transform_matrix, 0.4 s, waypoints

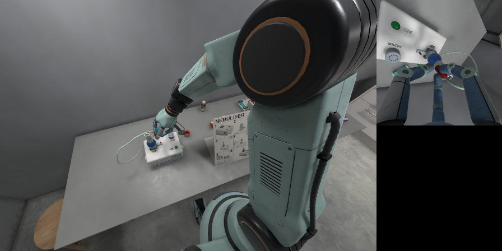R 368 278 216, -12 55 -83, -8 83 56, 13, tips 0 -21 147, 11 2 143, -11 2 143. Base. Camera 42 195 730, 56 -11 -82, -20 -98 0
matrix: -0.989 -0.082 -0.124 0.368 -0.137 0.826 0.546 0.278 0.058 0.557 -0.828 0.216; gripper: 0.013; thumb: 0.000 -0.021 0.147; index: 0.011 0.002 0.143; middle: -0.011 0.002 0.143
base: 0.000 0.000 0.000

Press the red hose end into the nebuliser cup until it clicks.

matrix: -0.999 0.002 -0.038 0.380 -0.021 0.804 0.594 0.279 0.032 0.595 -0.803 0.149; gripper: 0.000; thumb: 0.000 -0.020 0.147; index: -0.001 0.001 0.136; middle: 0.003 0.000 0.136
